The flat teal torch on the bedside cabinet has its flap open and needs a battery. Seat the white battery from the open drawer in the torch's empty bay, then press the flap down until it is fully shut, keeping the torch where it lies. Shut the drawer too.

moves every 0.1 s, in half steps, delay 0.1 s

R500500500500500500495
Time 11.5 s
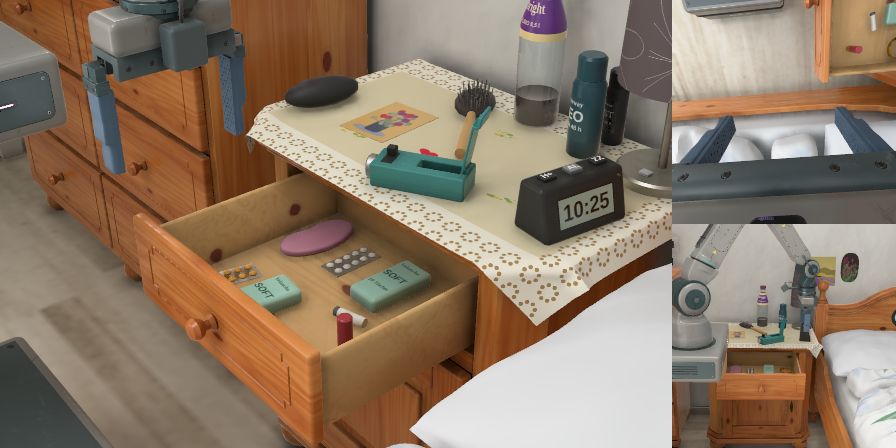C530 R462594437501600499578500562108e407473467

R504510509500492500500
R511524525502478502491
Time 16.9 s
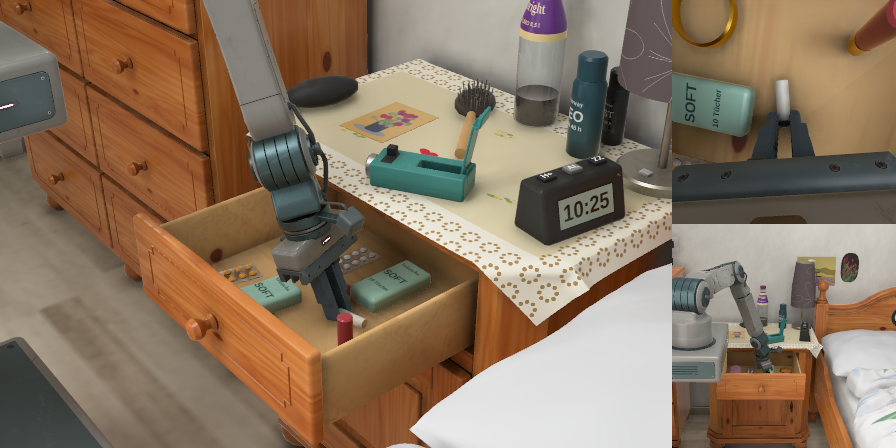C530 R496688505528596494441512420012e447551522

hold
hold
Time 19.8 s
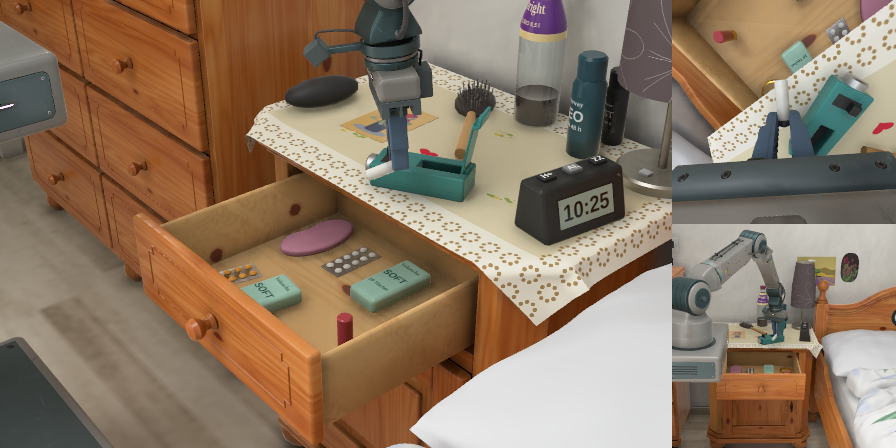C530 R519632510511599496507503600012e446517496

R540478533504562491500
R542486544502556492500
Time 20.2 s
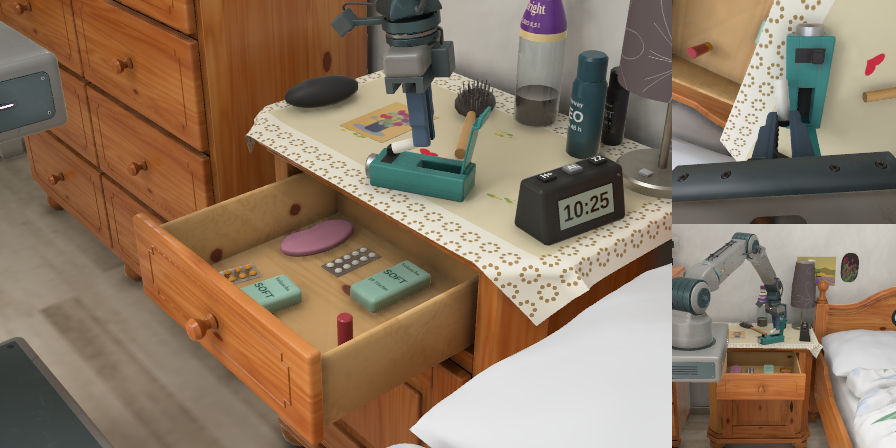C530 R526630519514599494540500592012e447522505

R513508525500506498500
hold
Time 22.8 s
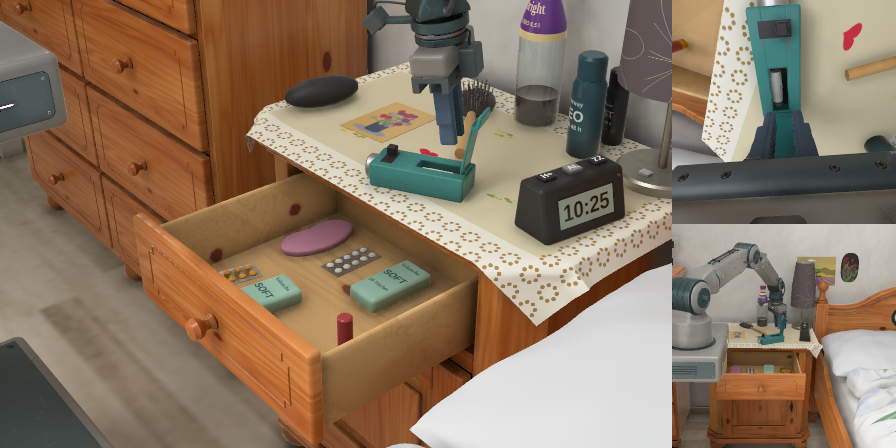C530 R534622519517598502541491591008e448525502

R545424479516500491492
R566464471516500493500
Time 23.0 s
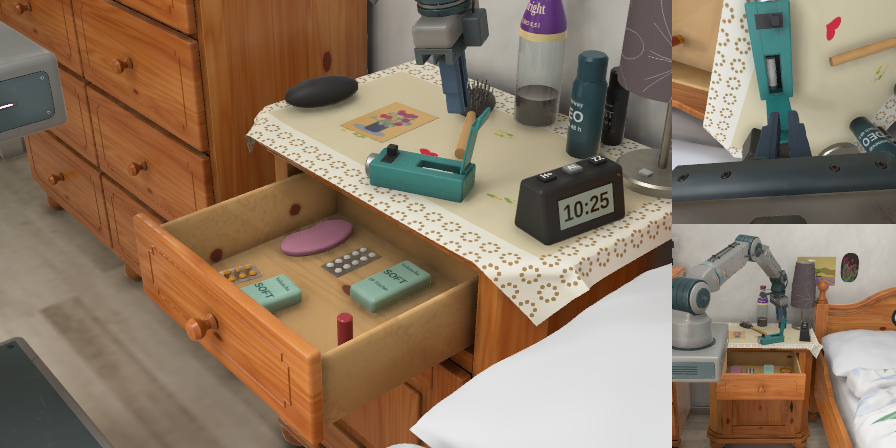C530 R538617517519598506540486590000e448522498

R569498472514500493500
R546526487
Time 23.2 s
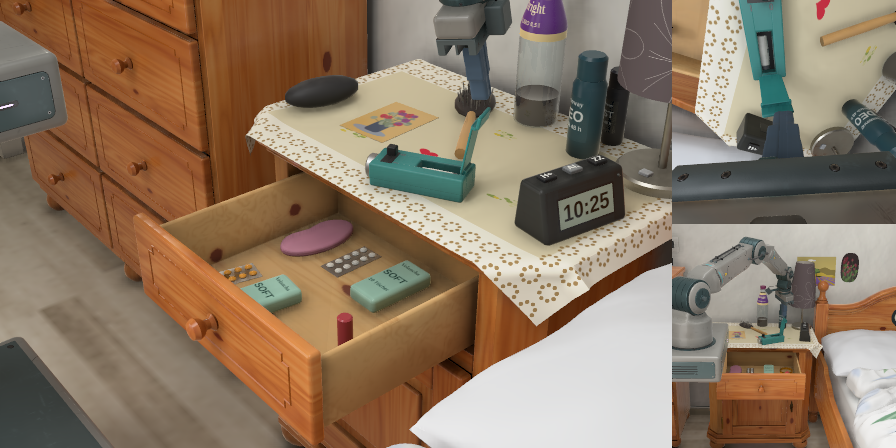C530 R545616514522597511540481590000e450529494

R515532505
R486520516
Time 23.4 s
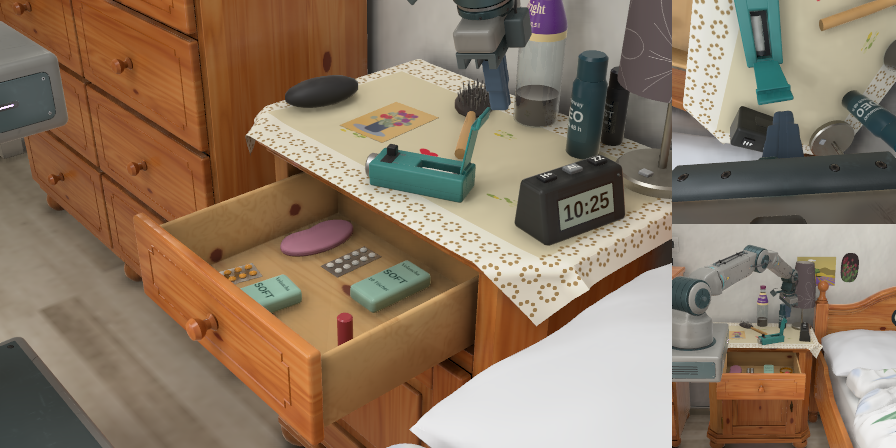C530 R547619514522597512540480589000e452534494

R472506515
R462498516
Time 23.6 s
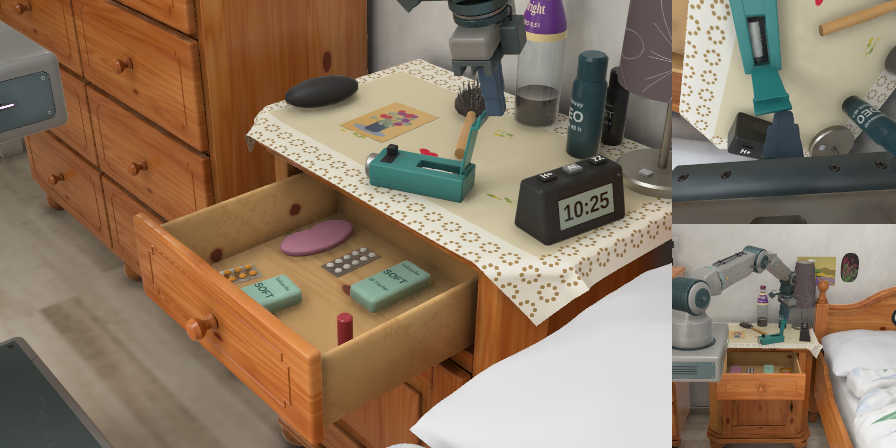C530 R544620516523597512540479589000e451530495

R457502519
R453508521
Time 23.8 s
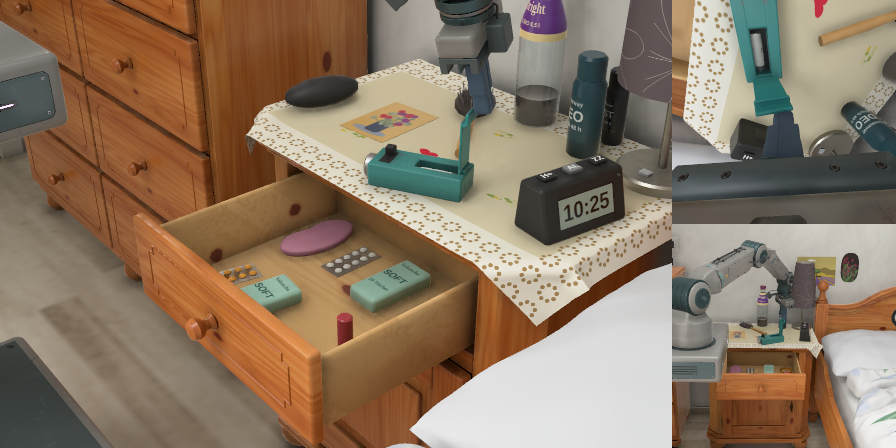C530 R540620518523597512540479589000e449525495

R450516522
R450524522
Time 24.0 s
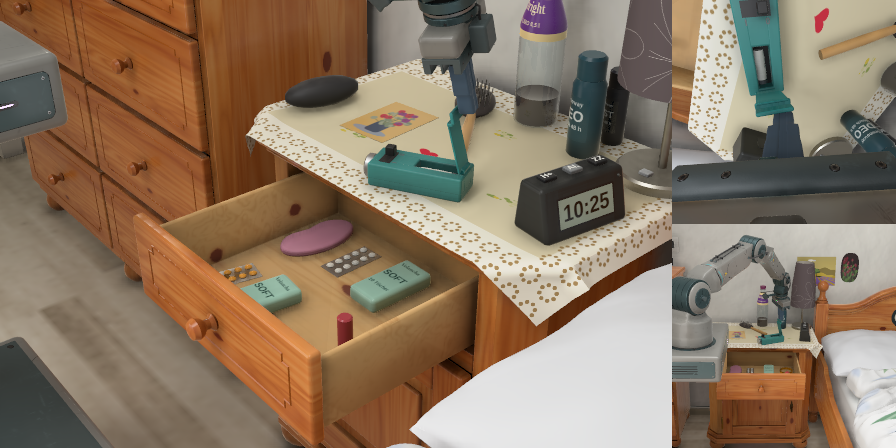C530 R535622520523597512540479589000e448521496

R453532521
R459540518
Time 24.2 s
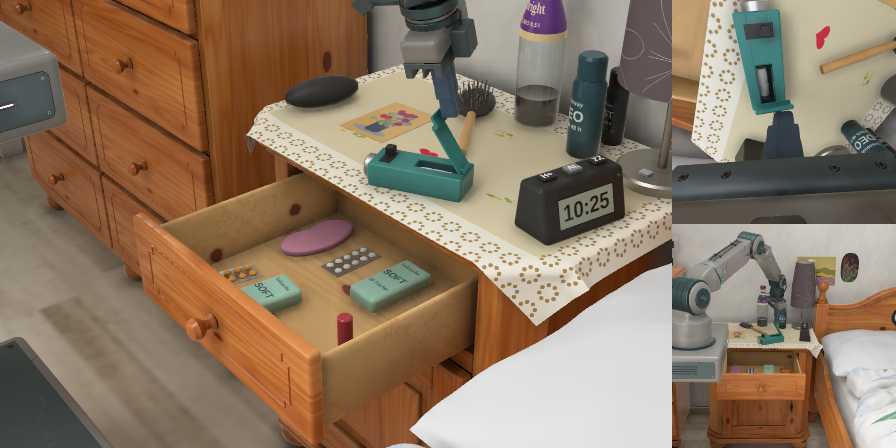C530 R530626523523597512540479589000e447518498

R464544515
R473546513
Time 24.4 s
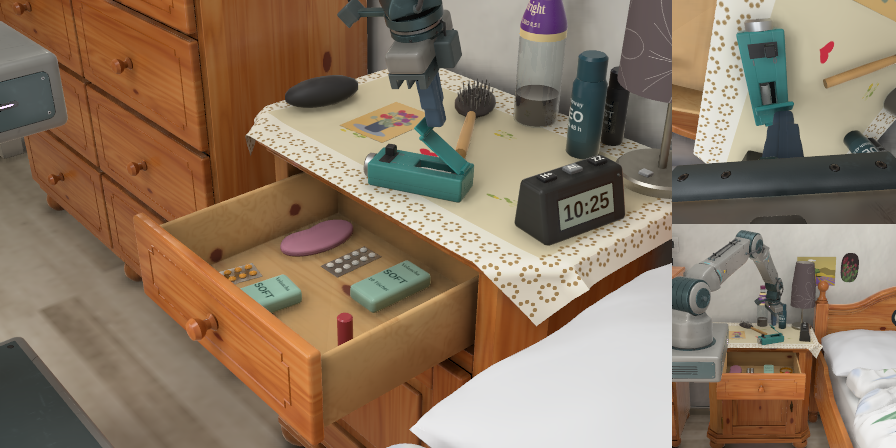C530 R526630524523597512540479589000e447518499

R480544508
R489538504
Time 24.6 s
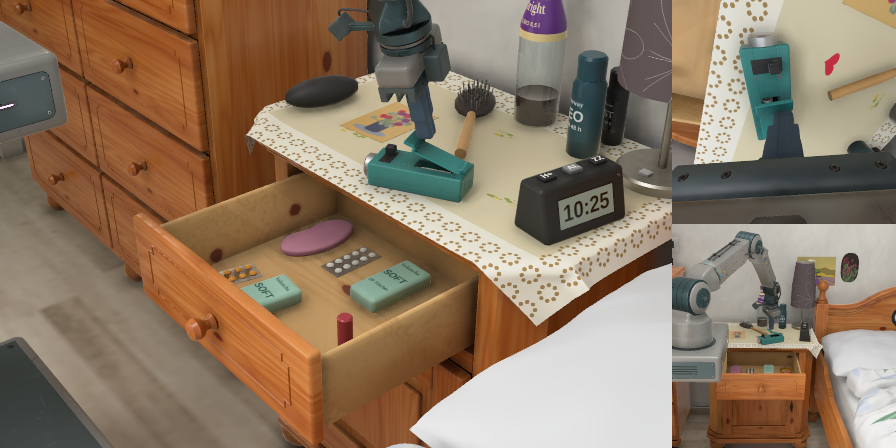C530 R525635525523597512540479589000e447520500

R494532501
R498524502
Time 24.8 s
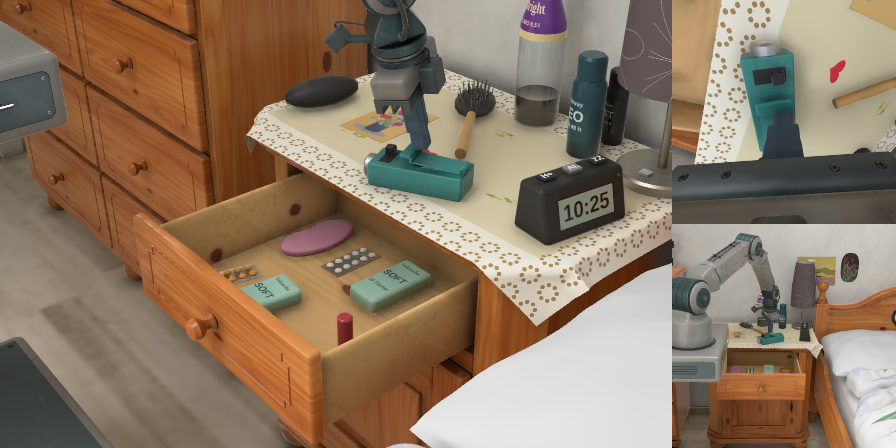C530 R524637525523597512540479589000e448521500

R498524502
hold
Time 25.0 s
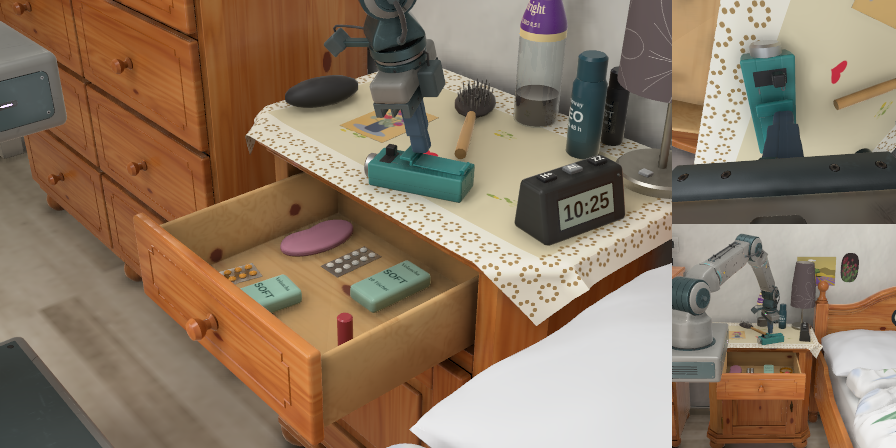C530 R524637525523597512540479589000e448522500

R498520502
R497518503
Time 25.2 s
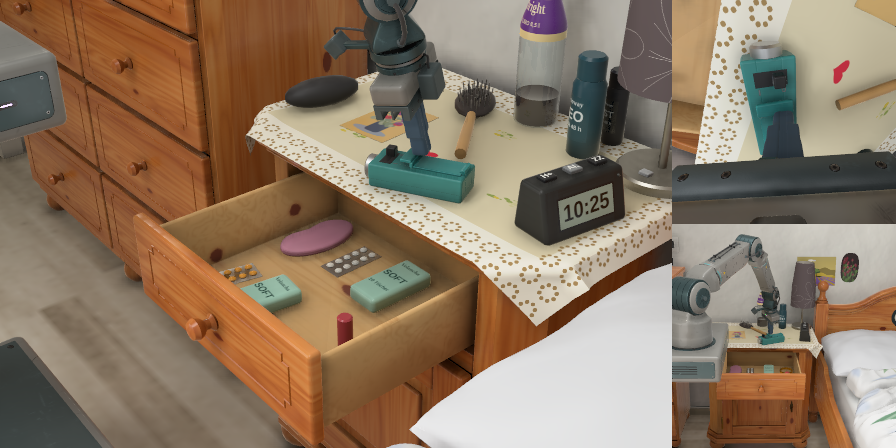C530 R524637524523597512540479589000e448522500

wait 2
R496518507
R497508505
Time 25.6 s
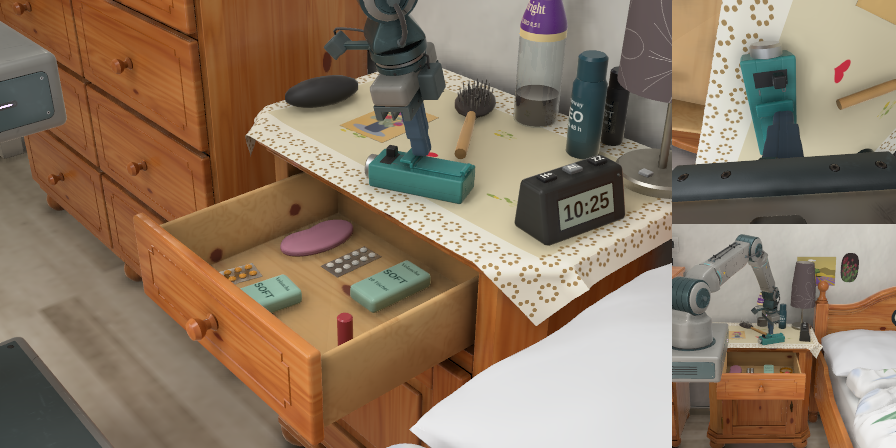C530 R524637524523597512540479589000e448522500

R500486500
R488468491503508503510
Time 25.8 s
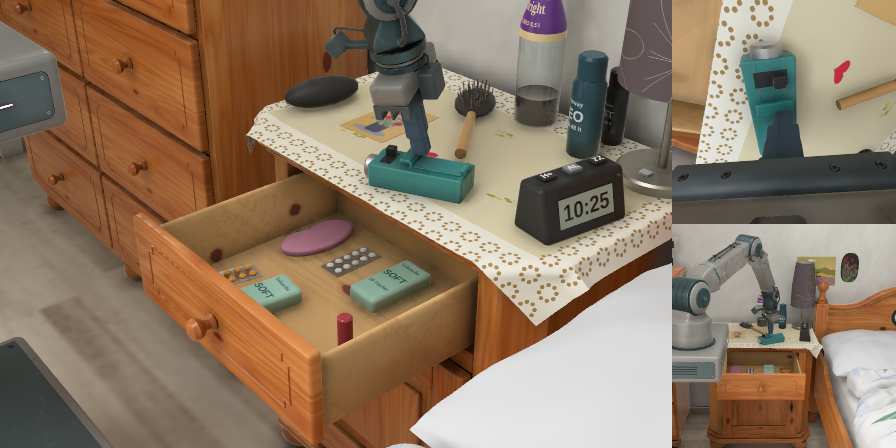C530 R524636524522597512540480589000e448521500

R461462479507524508509
R429480466511542515518
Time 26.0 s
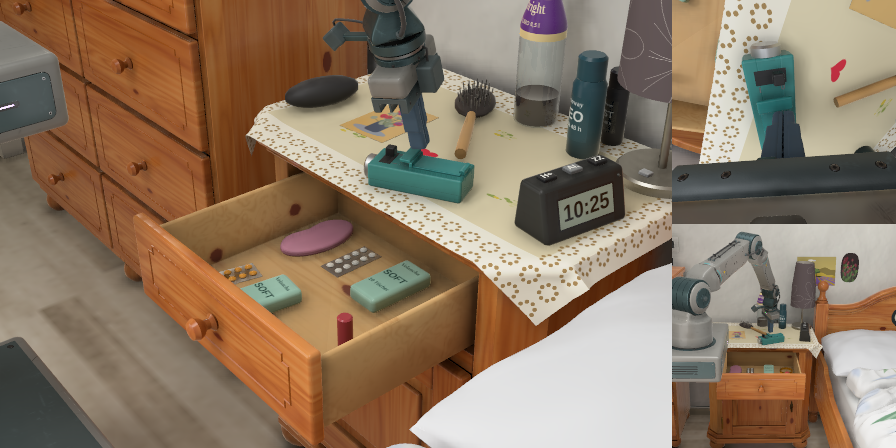C530 R521633523521597512546479586010e446516499

R414508455514554519500
R405526445516560520518
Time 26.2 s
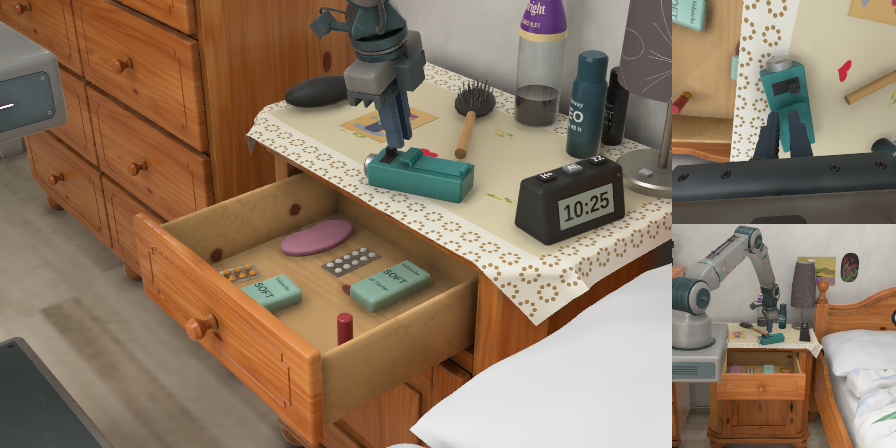C530 R513633519518597514562478575010e444511496

R402532442516562520500
R404532443516562520527
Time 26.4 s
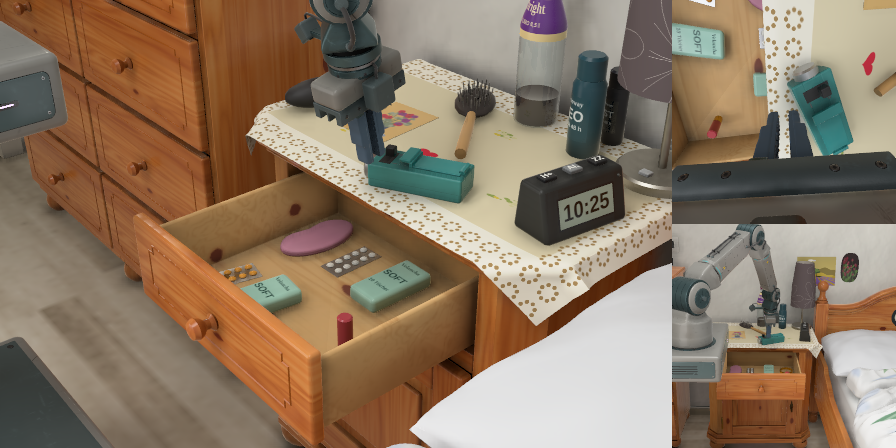C530 R503636513514598516578479558028e443509492

R405532445519562518500
R407534445519560516507
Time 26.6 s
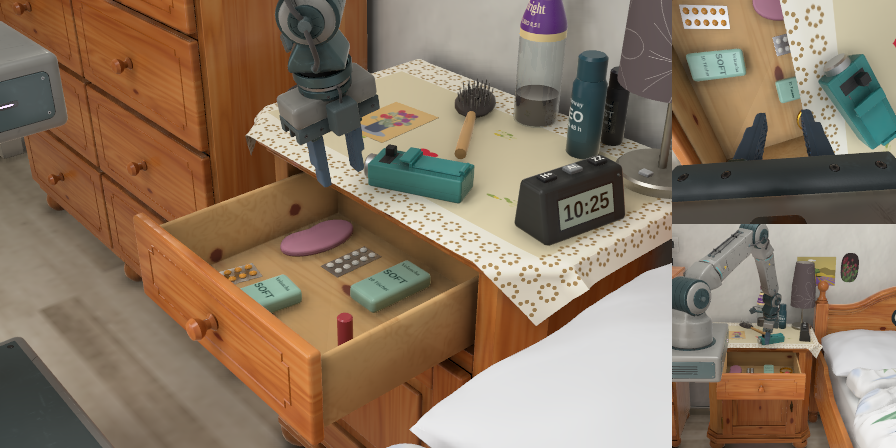C530 R493640507512597519590481538037e442507485

R407532445521560515500
R407534445522560511506
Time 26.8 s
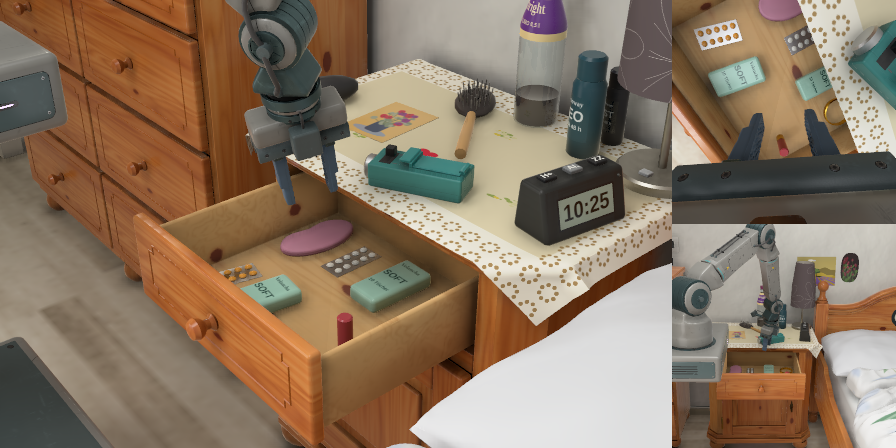C530 R484643501511596524597484517044e441507475

R410534444523562507500
R410534442525560505505
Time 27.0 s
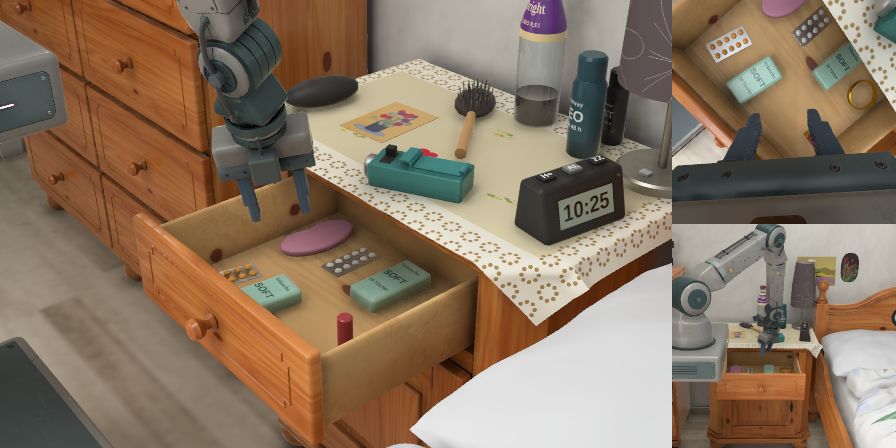C530 R472648494516594530599487489055e439510459

R412532444526560502500
R414532445527560500504
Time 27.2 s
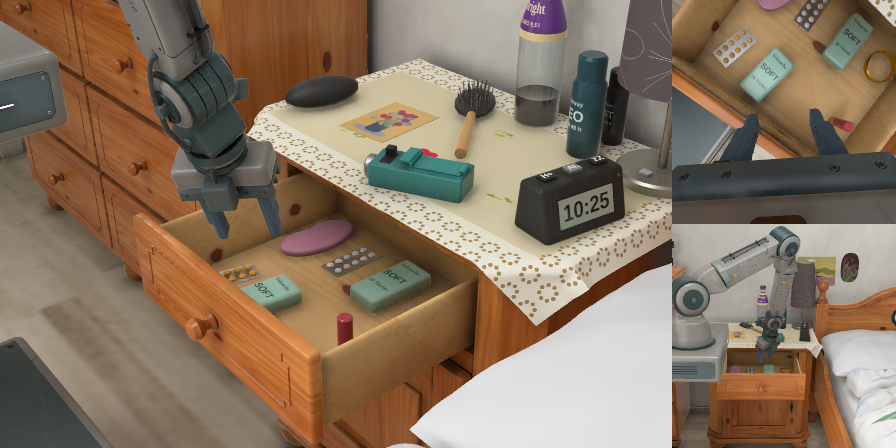C530 R466650489520592533596489473055e432517439

R418534446527562500500e372616307
R425542449525560497503e354634334
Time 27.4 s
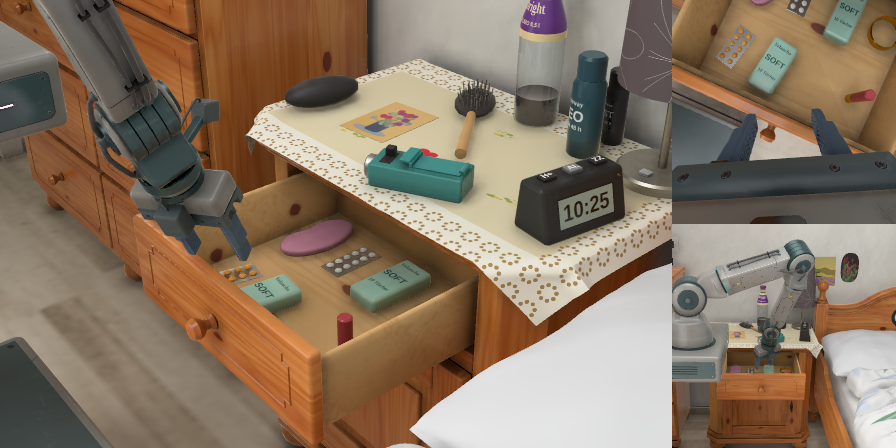C530 R455655483530588537585493447062e420528419

R435552458525558497500
R456562474521550496500
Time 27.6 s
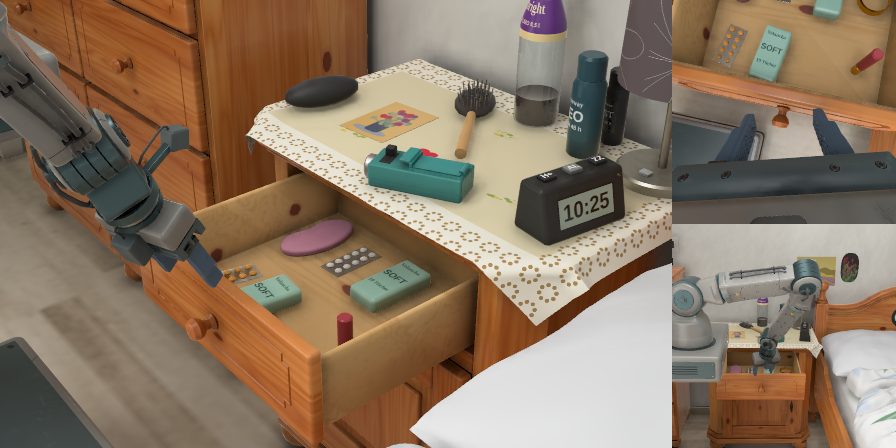C530 R450659479536585537576496435062e404543404

R484572497513536497500
R509572514507520497500
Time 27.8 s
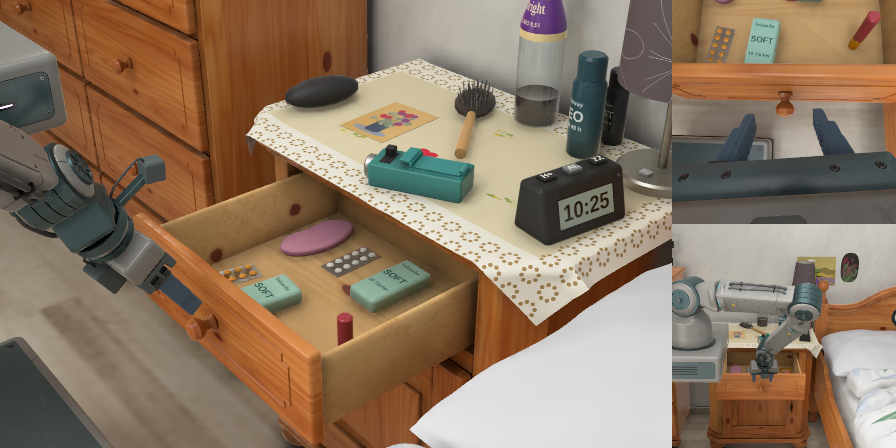C530 R448668479543583536564500423062e394558399

R520564521502508498500
R522552519500504498500
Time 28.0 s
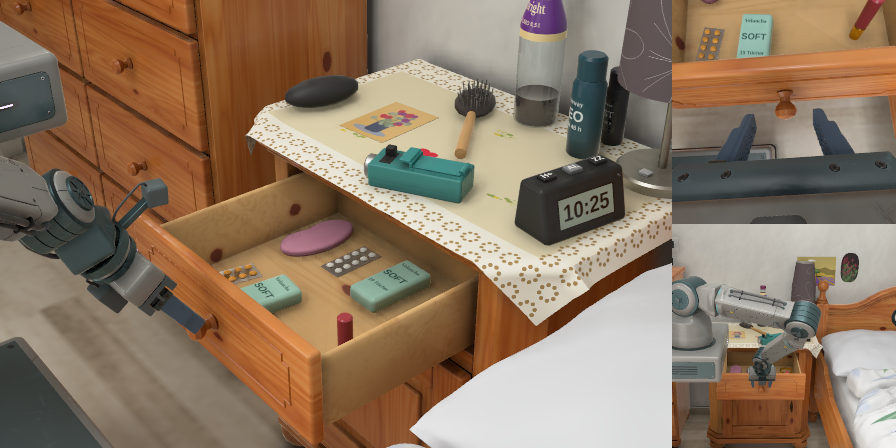C530 R450674481545582536563500422062e393567400

R521542517
R516530514500500500488
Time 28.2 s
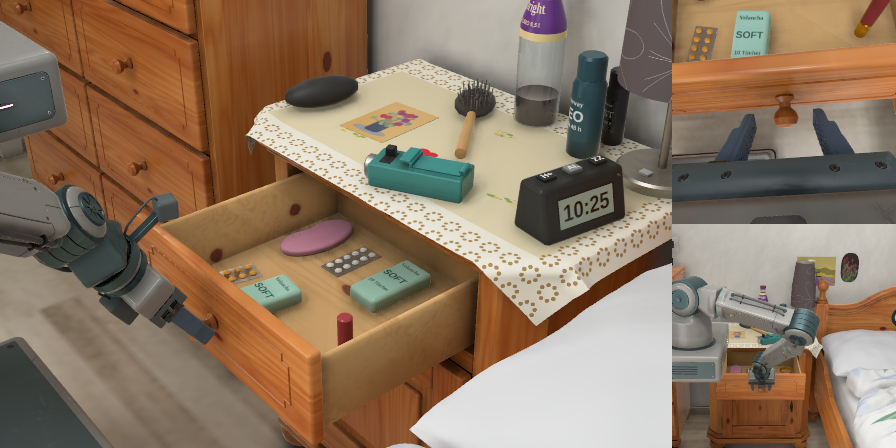C530 R452677483545582536562500422062e395572401

R509516506
hold
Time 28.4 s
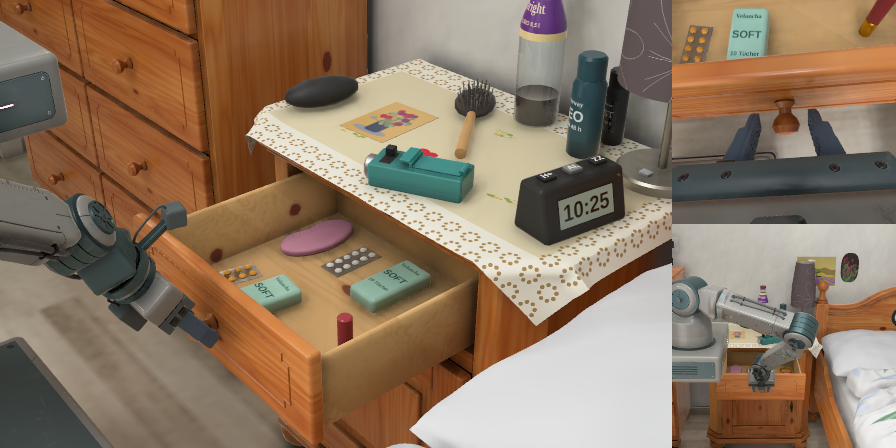C530 R453679483545582536562500422050e396574402

hold
R498498500500500500460
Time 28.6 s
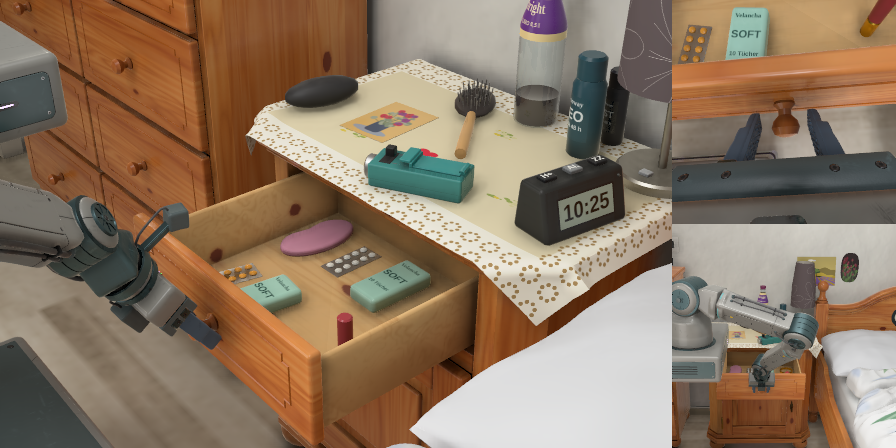C530 R453679483545582536562500422050e396574402

R500498500500500500460
R497498503502500500490
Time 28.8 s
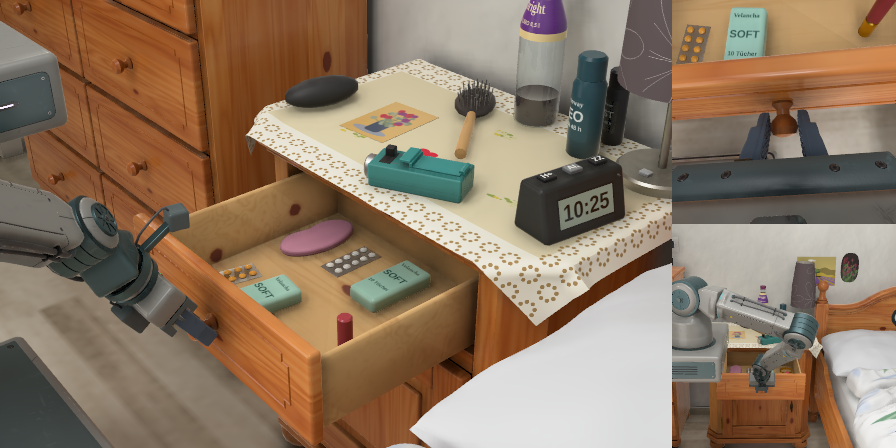C530 R453679483545582535562500422029e396574402

R497498503502500500490
R497498503500500500490
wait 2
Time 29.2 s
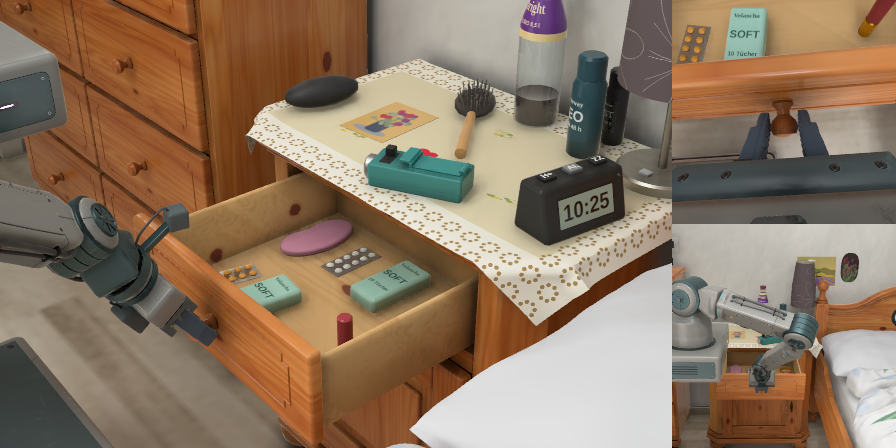C530 R453679483545582535562500422030e396574402

R510498512
R526498524
R548498543
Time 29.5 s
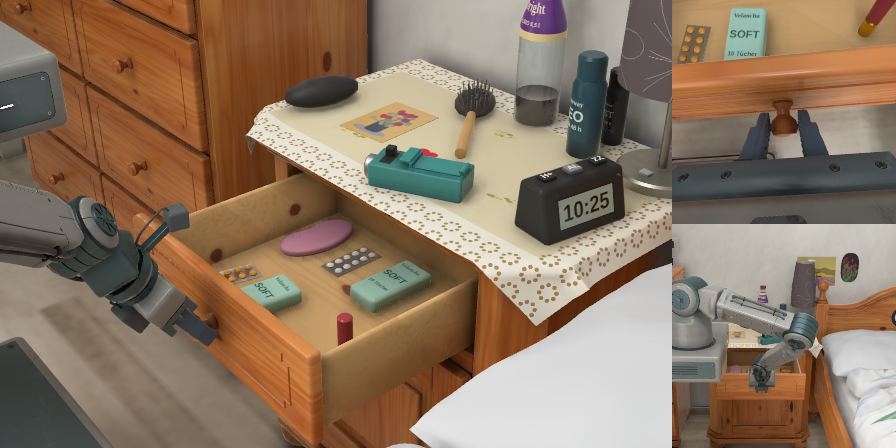C530 R454679484545582535562500422030e399574404

R562498554
R575498561
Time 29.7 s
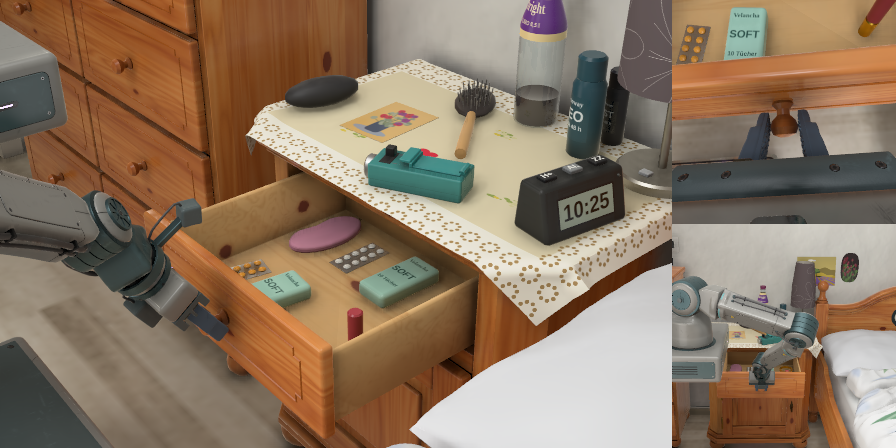C530 R460679488545582535562500422030e405575407

R578498566
R582500567
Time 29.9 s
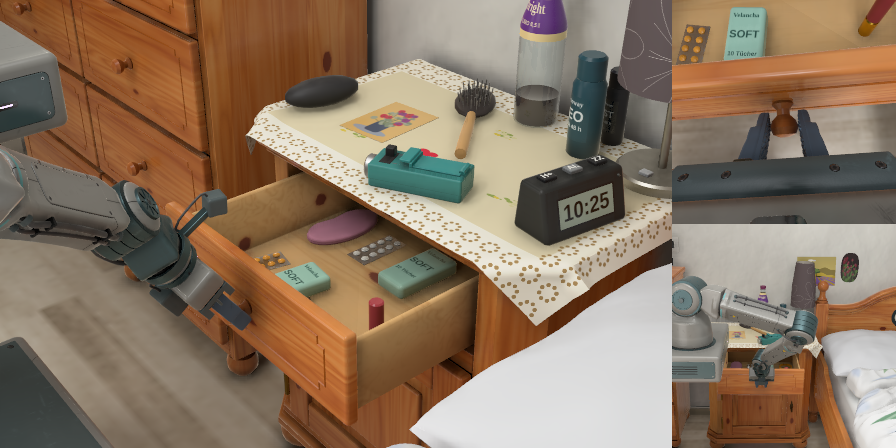C530 R469679496545582535562500422030e414576413

R580500566
R580500566
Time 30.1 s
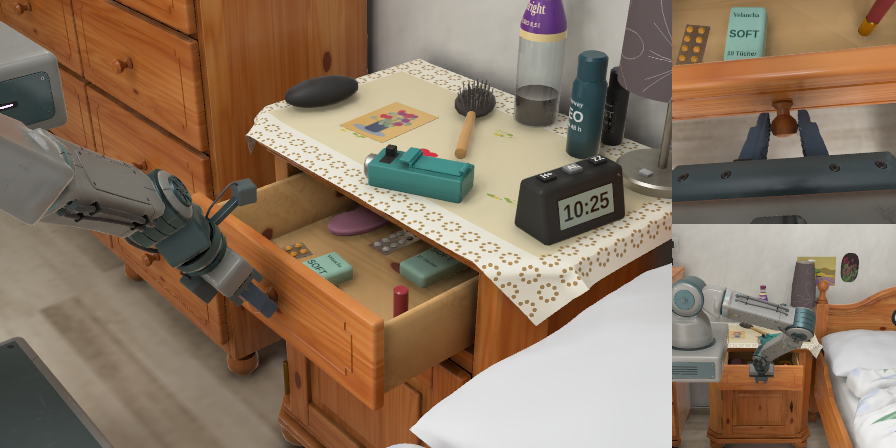C530 R477679502545582535562500422030e422575420

R580500566
R574500563
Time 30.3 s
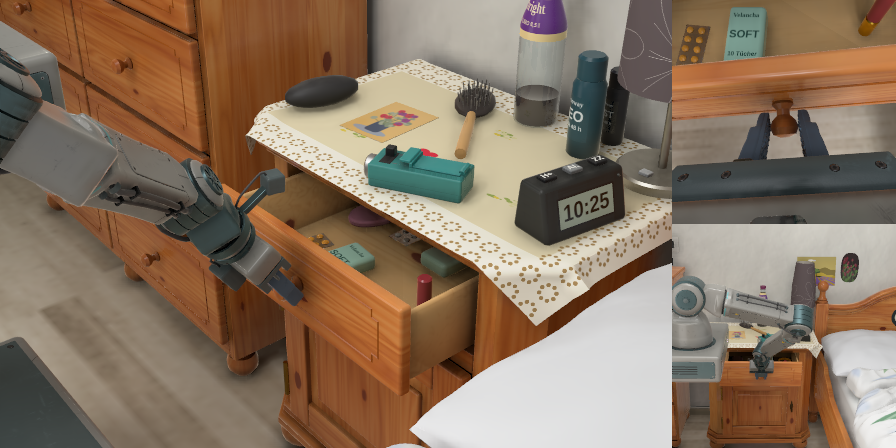C530 R483679507545582535562500422030e429575427

R567500557
R552500544
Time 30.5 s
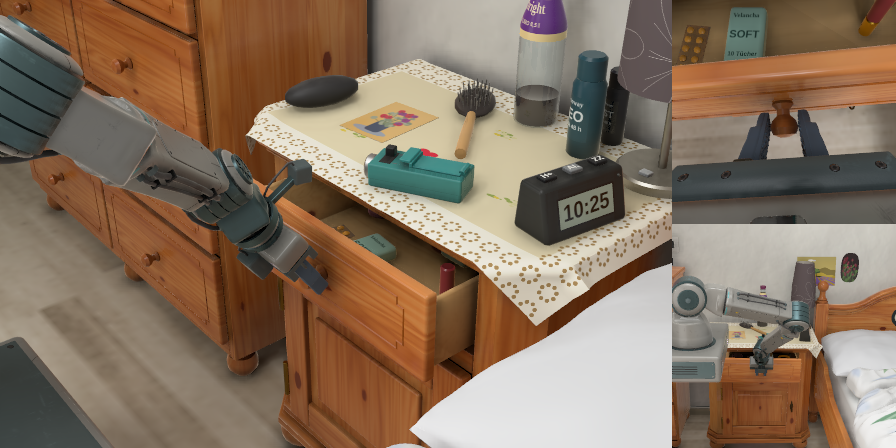C530 R491679513545582535562500422030e434574434

R536500532
R520500521
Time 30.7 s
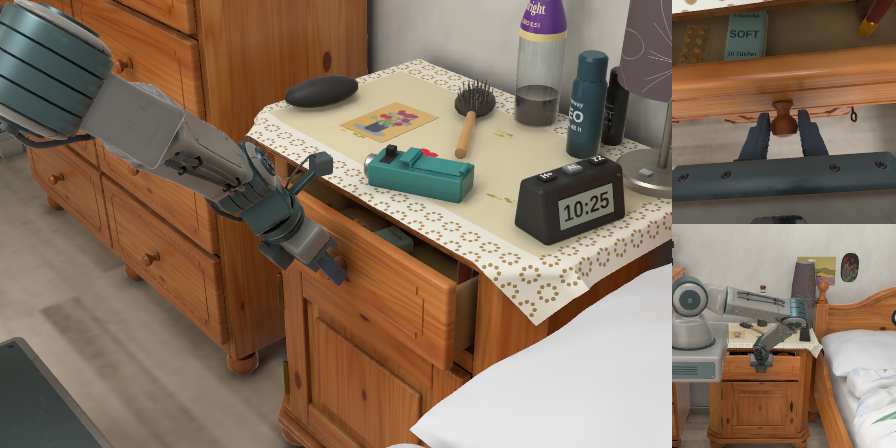C530 R496679517545582535562500422030e437574438

R513500515
R508500510
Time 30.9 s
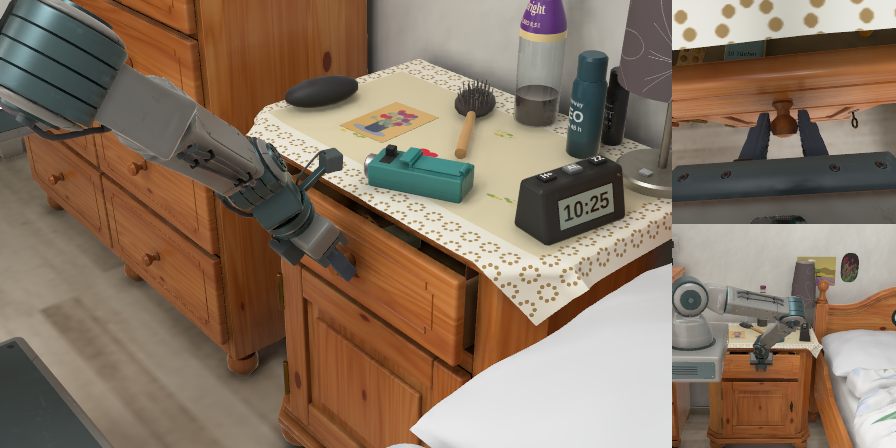C530 R497679518545582535562500422030e438574439

R506500509
R505500507
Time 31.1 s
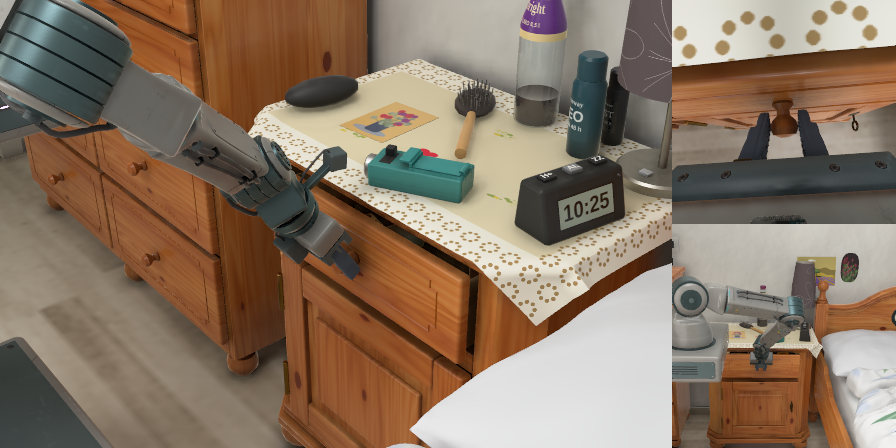C530 R499679519545582535562500422030e439574440

R505500507
R503500507
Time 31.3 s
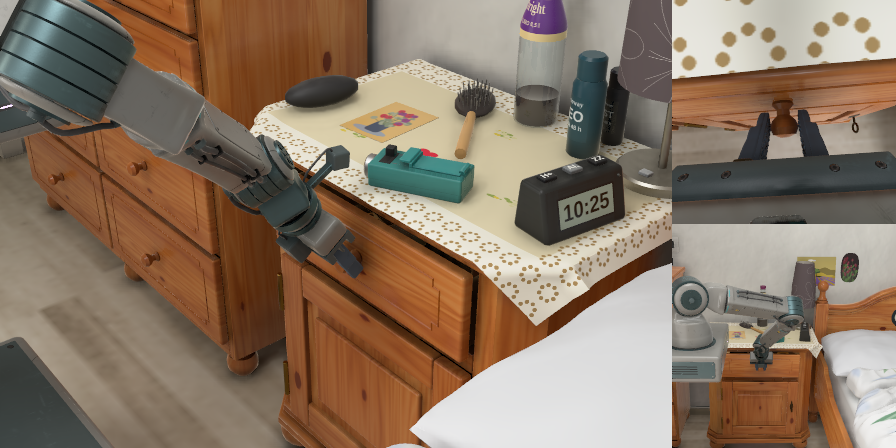C530 R499679520545582535562500422030e439574441

R503500507
R501500506
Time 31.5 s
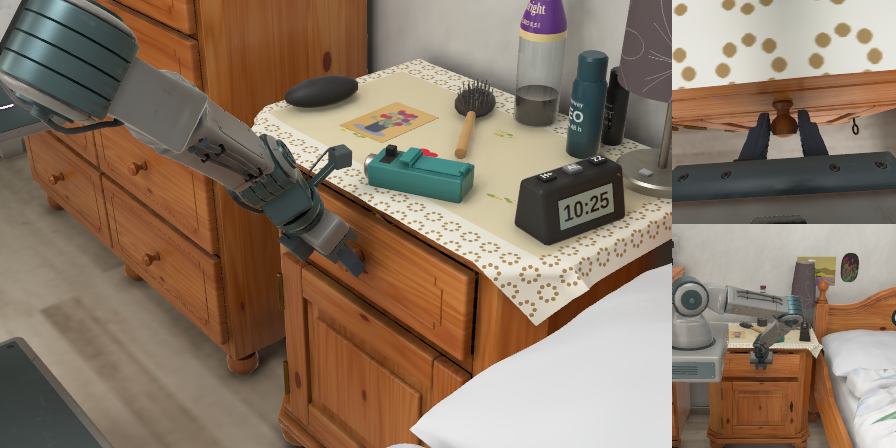C530 R500679520545582536562500422030e440573442

R503500507
hold
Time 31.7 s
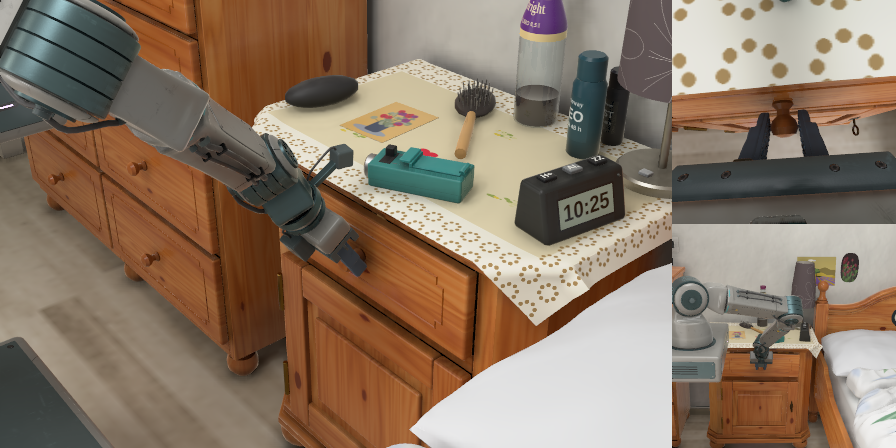C530 R500679521545582535562500422030e440573442

hold
R503500505500500500524
R503500505500500500526
